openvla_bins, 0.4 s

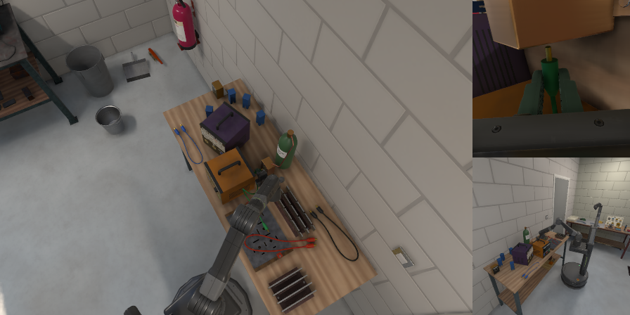R 123 84 1892, -30 -44 85, 28 81 52, 16. Base. Camera 1793, -2 -44 -90

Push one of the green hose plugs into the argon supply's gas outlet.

129 128 129 128 128 128 0 128 128 128
